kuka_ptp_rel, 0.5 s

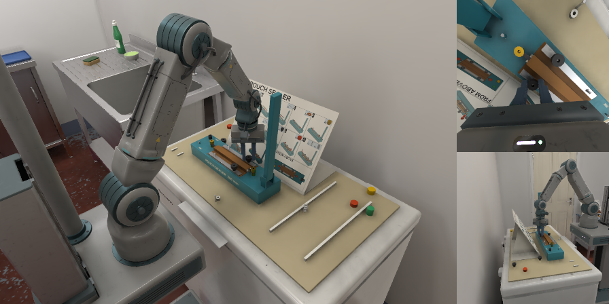R joints -1 29 13 114 -10 38 -28, 512 89 92, 0 0 -100, -74 68 0, 22. Torso joints 552. Base. Camera -73 -601 764, 48 66 -58, 78 -62 -6

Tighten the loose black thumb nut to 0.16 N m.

PTP_REL {A1 -11.58, A2 -0.51, A3 -14.21, A4 -0.10, A5 10.92, A6 -0.12, A7 47.35}
GRIP(13.9)
